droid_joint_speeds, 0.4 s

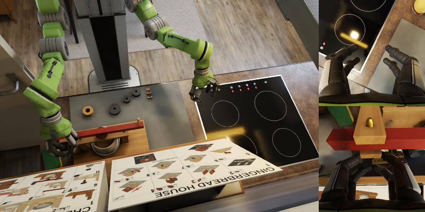R joints -1 21 60 44 38 -115 -52, 716 -188 228, 51 1 -86, -1 100 0, 16, tips 18 -16 147, 18 16 147, -18 7 144, -18 -7 144. L joints 25 -12 78 56 40 -118 130, 555 418 148, 39 18 -90, 43 -90 0, 61, tips 18 39 147, 18 -38 147, -18 -39 147, -18 38 147. Torso joints 772. Base. Camera 934 41 1057, -37 16 -91, 20 97 9

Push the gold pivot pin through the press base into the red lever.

[0.00, -0.05, 0.06, 0.01, 0.04, -0.06, 0.03, 0.98, -0.001, -0.003, 0.000, 0.000, 0.004, 0.000, 0.000, 0.006, 0.001, 0.000, -0.006, 0.001, 0.00, 0.00, 0.00, 0.00, 0.00, 0.00, 0.00, 0.52, 0.000, 0.000, 0.000, 0.000, 0.000, 0.000, 0.000, 0.000, 0.000, 0.000, 0.000, 0.000, 0.000, 0.000, 0.000, 0.000]
